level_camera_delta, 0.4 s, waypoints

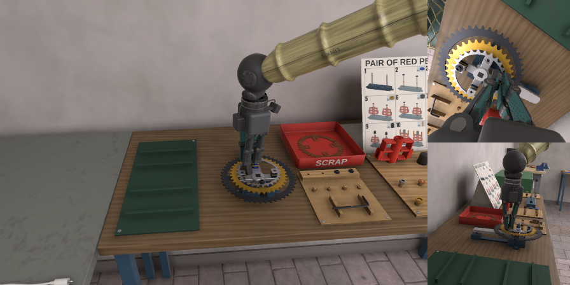R 90 463 642, -1 100 0, -30 -1 95, 10. Camera 558, -1 55 84, 100 2 0

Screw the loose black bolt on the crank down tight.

R507499492500423500513
